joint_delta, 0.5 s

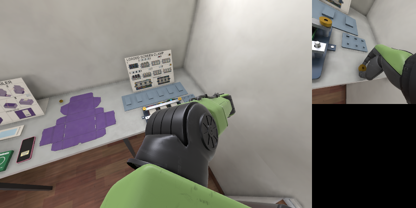R joints -44 50 34 5 113, -40 -720 16, 0 0 -100, 19 -98 0, 11, tips 15 28 124, 16 65 125, 7 44 67, -10 41 58. Torso joints 859. Base. Head -68 53. Camera 78 -70 807, 23 -56 -79, -93 -37 0

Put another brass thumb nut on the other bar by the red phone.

R500500501499500489t501509498i501491497m500500496r500500498 T540 B500500500 E501500
